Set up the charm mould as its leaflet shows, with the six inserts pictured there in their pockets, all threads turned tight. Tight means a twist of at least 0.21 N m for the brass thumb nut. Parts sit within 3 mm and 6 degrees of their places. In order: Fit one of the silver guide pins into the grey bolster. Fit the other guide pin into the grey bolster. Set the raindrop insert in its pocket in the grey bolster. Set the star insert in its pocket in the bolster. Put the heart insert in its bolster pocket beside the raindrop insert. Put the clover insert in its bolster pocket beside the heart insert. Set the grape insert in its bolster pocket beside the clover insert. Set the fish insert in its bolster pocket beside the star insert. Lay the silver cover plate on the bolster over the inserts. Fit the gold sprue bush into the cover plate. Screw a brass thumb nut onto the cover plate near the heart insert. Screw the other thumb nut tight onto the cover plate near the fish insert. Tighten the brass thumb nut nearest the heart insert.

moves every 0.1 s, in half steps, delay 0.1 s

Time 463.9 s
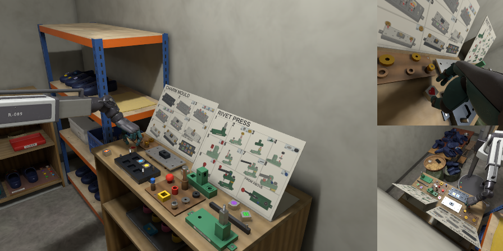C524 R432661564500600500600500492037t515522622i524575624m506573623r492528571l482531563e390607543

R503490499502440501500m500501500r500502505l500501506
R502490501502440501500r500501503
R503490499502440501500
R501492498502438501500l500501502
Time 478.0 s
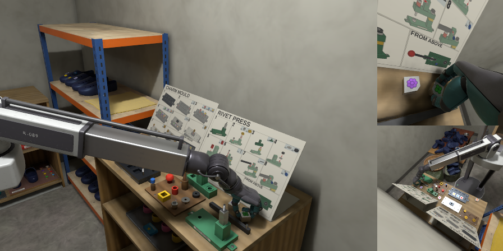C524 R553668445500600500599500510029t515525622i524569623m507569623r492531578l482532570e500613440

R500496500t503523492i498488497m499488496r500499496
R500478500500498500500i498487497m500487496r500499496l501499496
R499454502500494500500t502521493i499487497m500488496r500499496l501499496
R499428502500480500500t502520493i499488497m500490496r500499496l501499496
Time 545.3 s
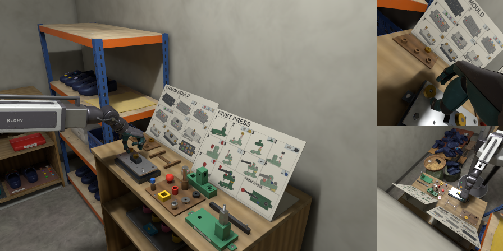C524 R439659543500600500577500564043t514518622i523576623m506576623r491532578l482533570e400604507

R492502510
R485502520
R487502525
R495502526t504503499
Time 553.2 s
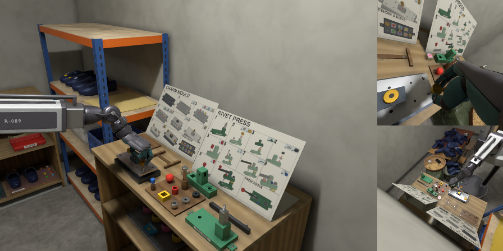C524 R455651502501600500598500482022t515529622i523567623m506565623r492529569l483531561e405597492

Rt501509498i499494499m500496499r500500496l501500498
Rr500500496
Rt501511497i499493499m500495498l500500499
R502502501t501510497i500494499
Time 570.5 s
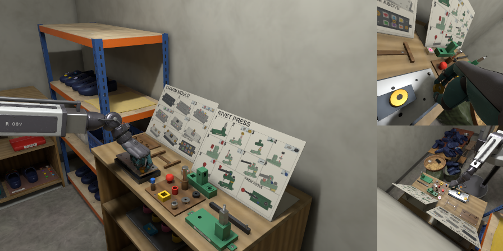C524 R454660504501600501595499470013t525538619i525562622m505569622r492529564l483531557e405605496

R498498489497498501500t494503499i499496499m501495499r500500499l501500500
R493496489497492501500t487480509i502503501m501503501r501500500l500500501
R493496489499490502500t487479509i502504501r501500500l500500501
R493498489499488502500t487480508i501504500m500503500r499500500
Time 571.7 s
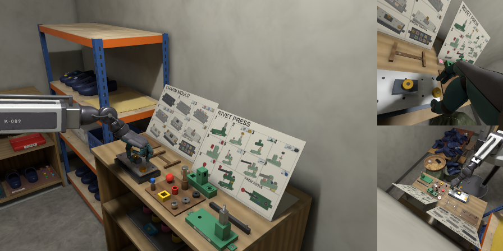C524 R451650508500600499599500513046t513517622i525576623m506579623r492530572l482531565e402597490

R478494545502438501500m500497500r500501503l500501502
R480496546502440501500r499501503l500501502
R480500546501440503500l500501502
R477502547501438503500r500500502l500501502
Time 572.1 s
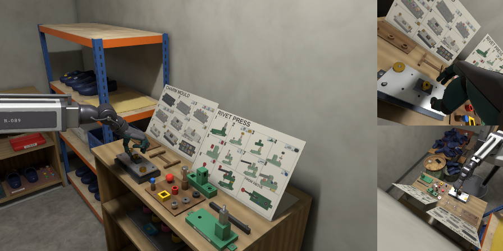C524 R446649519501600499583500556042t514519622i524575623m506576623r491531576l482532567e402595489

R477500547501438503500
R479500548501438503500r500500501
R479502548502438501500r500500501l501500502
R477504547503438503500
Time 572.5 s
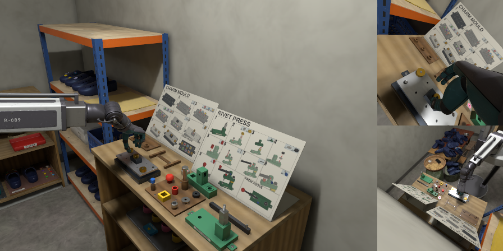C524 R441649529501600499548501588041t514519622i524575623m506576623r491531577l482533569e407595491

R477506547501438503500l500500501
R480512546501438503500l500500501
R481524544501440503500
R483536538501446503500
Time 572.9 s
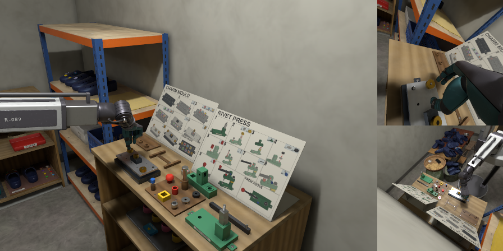C524 R436651539501600500504500600041t514519622i524575623m506576623r491532578l482533570e415597498

R490542524501466503500
R497542509
R499526502
R501510498500498500500
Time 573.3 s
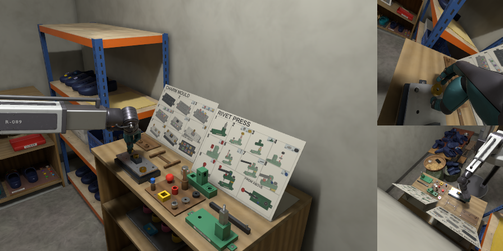C524 R433659544500600500484500599041t514519622i524575623m506576623r491532578l482533570e420605504

R503502499
hold
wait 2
R501500498t501503500i500498500m500497500
R501500496t501504500i500497500m500496500
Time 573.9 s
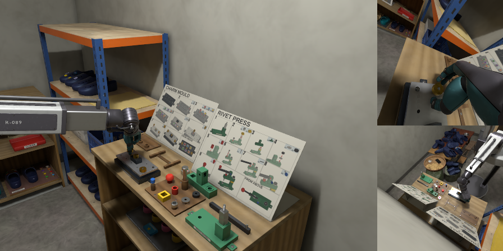C524 R433660543500600500483500598041t514519622i524575623m506576623r491532578l482533570e420605504

Rt500504500m500496500
Rt500504500i500497500m500496500
Rm500496500
Rt500503500m500496500
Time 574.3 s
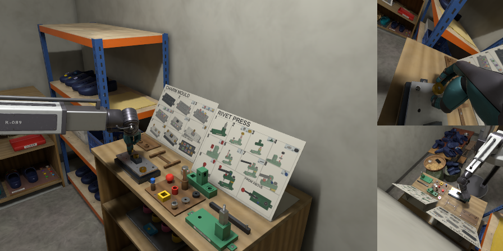C524 R433660543500600500483500598033t515523622i524572623m506571623r491532578l482533570e420605504

Rt500503500i500498500m500496500
Rt500504500m501500500
Ri500498500m500501500
Rt500504501i500498501m500501500
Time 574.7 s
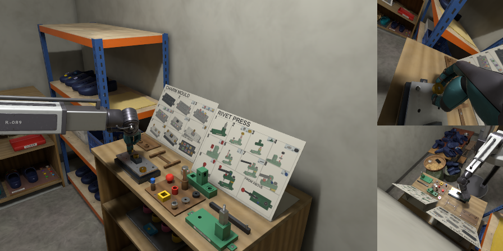C524 R433660543500600500483500598027t515527622i524569623m506568623r491532578l482533570e420605504

Rt500504500
R503500499500508500500t500501500i500499500m500498500
R501500498500528500500t501514495i499492498m500491498r500499497l501499498
R499500497500544500500t503527488i498485496m499485494r500499496l501499496
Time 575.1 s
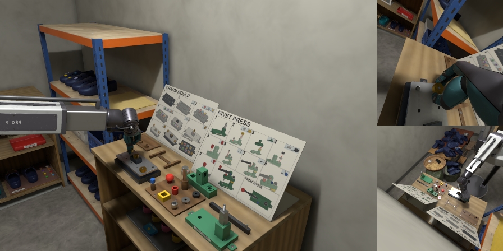C524 R434660543500600500488500599024t515529622i524569623m506569623r491532578l482533570e418605503

R500500500500552500500t505533483i498482494m499482492r500499496l502499496
R502498501500554500500r500499496l502499496
R503498499501554498500t507529486i497485496r500499496l502500496
R503498499501554498500t509532484i497484496m499480492r500499496l501499496
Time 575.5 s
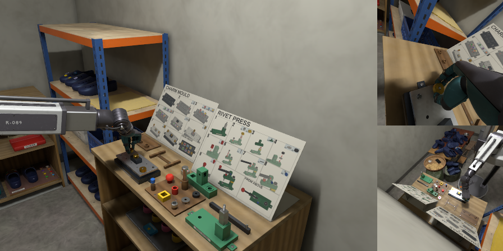C524 R433660543499600500522500598020t512532621i525565622m506568623r492530575l483531566e410605502

R504498499501554498500r500499496l501499496
R504498499501554498500i497483495r500499496l500499496
R504498499501554498500r500499496
R505498498500554500500r500499496
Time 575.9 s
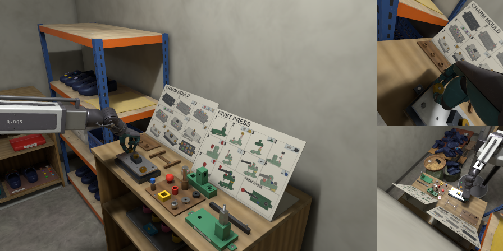C524 R433660543500600501559500581019t513532621i525565623m506568623r492529570l484530560e400605504

R505498498498554499500t509532483r500500496l500501499
R505498498498554499500
R505498498498556499500
R506498496498548499500t510533483r500500497l501500499
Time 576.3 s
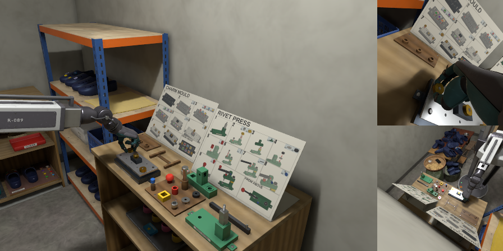C524 R433660544500600501586500552019t513532621i524565623m506568623r492529566l483531558e392605510

R506498496499528497500
hold
hold
R502498494497518501500
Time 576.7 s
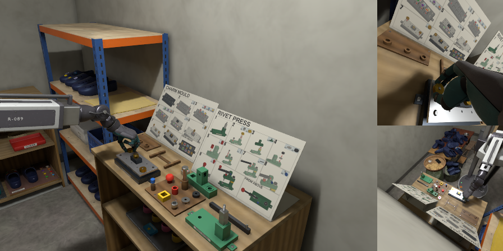C524 R433660544500600501595499531019t514532621i524565622m506568623r492528565l484531556e389605514

R502498494498532499500
R503498492500538500500
R503498492500536500500
R503496492498524499500i497483495m500479491r500501498
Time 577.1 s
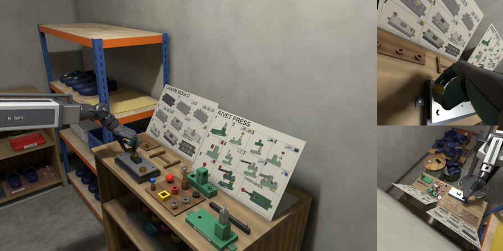C524 R433660544500600501599499510019t514532621i524565623m506568623r492528565l484531556e388605519

hold
hold
R501498492497518501500
R500498494497532501500t511533483
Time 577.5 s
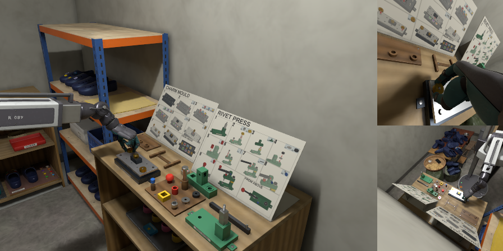C524 R433660544501600501600499504019t513532621i525564623m508569623r492529564l484531556e388605520

R500498494497538501500
R501498492499538502500m497477490
R501498492500524500500
R501498492498510499500t513533483i495484495
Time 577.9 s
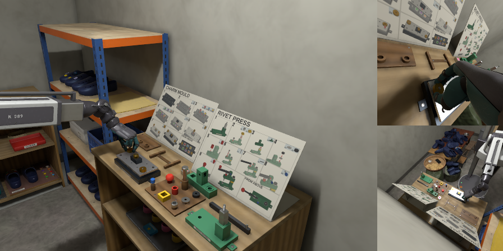C524 R433660544500600501598500480019t513532621i526564623m508569623r492529564l484531556e388605527

R500498494497504501500
hold
R500498494497506501500t514532483i495482494m500480491
R500498494497518501500
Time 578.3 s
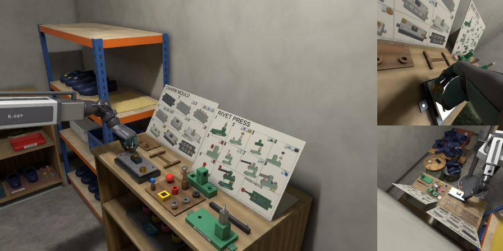C524 R433660544501600501597499477018t513533621i526564623m505568623r492529564l484531556e388605528

R500498494499532502500
R500498494499538502500
R499498496497536501500
R498498493497524501500
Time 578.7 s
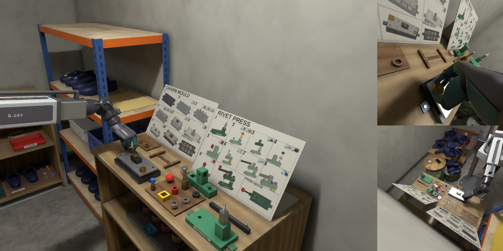C524 R433660544501600501590500457018t514532621i526564623m505568623r492529564l484531556e390605534

R498498493
R498498493499506502500t514533482
hold
R498498493499506502500
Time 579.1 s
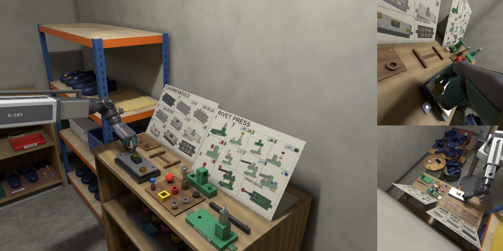C524 R433660545501600501587500451018t514532621i526564623m505568623r492529564l484531556e390605535

R498498493497518501500
R498498493497532501500
R498498495499540502500
R498498495499538502500
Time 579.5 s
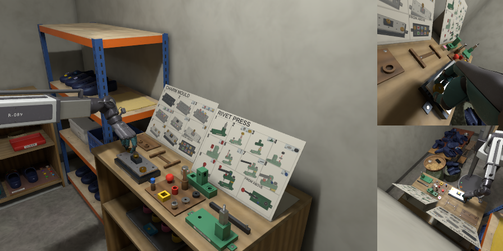C524 R433660545501600500581500442019t514532621i526564623m506568623r492529564l484531556e392605538

R496498492497526501500
R496498492t516533482i495481494m500478490
hold
R496498492499504502500
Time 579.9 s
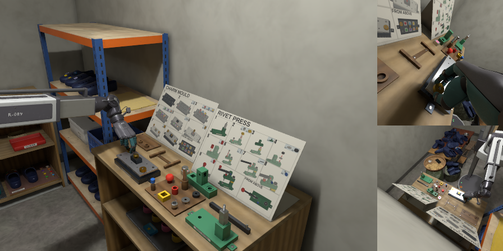C524 R433660545501600500570499429019t513532621i526564623m506569623r492529564l484531556e394605542

R496498492499506502500
R498498495499520502500
R498498495499534502500
R498498495499540502500
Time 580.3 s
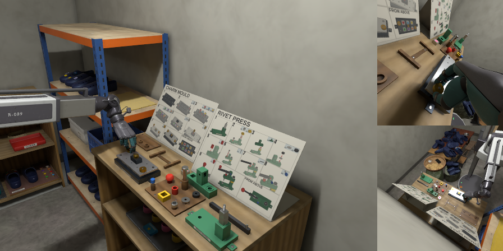C524 R433660545501600500567500426019t514532621i526564623m508569623r492529564l484531556e395605543

R494498494499538502500t503528486i495479492m497473488
R487496495499524504500t490511495i497487495m498480492
Ri498485496m497482493
R489498502t490511494
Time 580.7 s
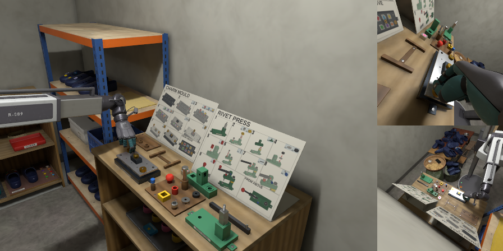C524 R434660543501600500547500412000t530554613i524560622m509563622r492529564l484531556e401606547

Rt491511494i497483495m497481492
R487498502499500502500t494511494
R486498504499494502500t492501500i498493498m499489495r499500502l500500502
R486498504499490502500t490479507i500511501m501505499r499501506l500501508
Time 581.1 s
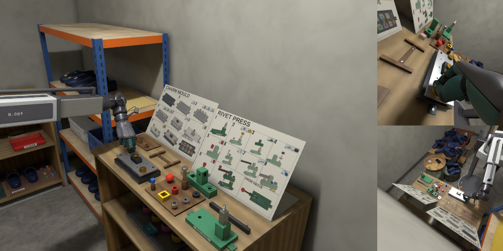C524 R434660543501600500547499412000t530554614i524559622m506562623r492529564l484531556e401606547

R486498504501488503500t490466509i501518501m501515500r499500509l499501510
R486496504501486503500t489462509i500516500m500517500r499502510l499502512
R489496502499486502500t486454508i500512499r500502507l499501508
R494500500497486501500t484458503i500505500m500505500r500501503
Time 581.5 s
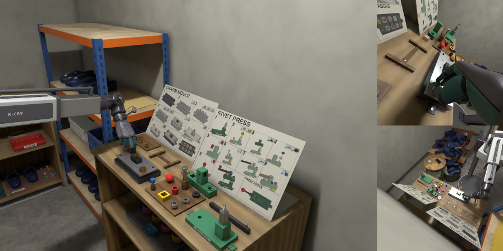C524 R433659544501600501554500416020t529540617i524575623m506575623r491530574l482531566e399605546

R501482498499492502500t491488499r500500501
R501462498t498505500
R496442494t501511500
R487428487
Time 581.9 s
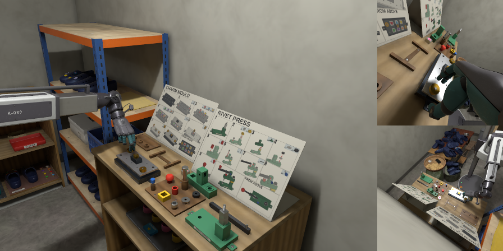C524 R432653544501600500559500420055t514510622i524580623m506580623r491531578l482532570e396598544

R475426474
R463432466t500501500
R455440459
R453448458
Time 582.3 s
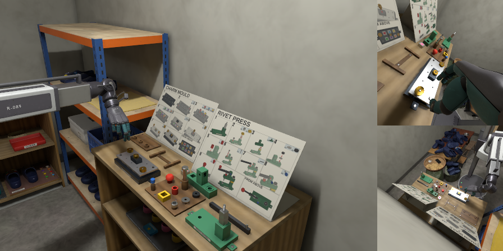C524 R427639539501600500559500420050t515515622i524580623m506580623r491531578l482532570e391588540

R461460466
R473472474
R486486485
R498496495
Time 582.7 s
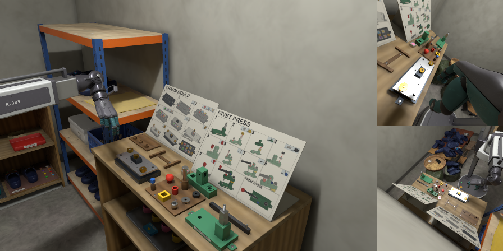C524 R417629531501600500559500420050t515515622i524580623m506580623r491531578l482532570e382580531

hold
hold
R517500512500484500500i500502500m500498500
R534502524500464500500t500504500i500498500m500495500
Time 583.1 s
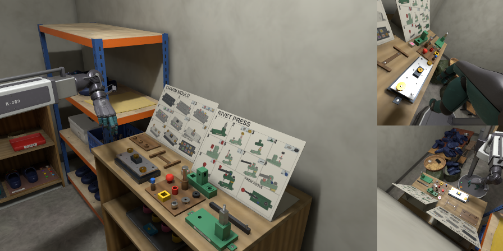C524 R417629531500600500559500419050t515515622i524580623m506580623r491531578l482532570e382580531

R538504526500452500500i500498500
R536508525500444500500
R534512524500440500500i500498500
R533516522500440500500
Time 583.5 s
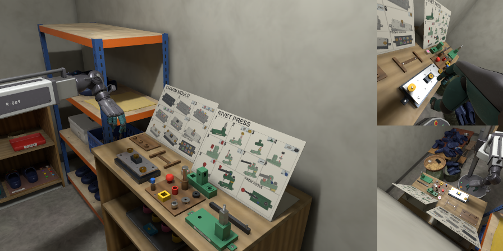C524 R425630538500600499586500449043t515519622i524579623m506576623r491531578l482532570e384581529

R530522519502440501500
R526528517503440499500i500497500m500499500
R521532513503440499500i500498500m500501500
R515536512502440501500m500501500
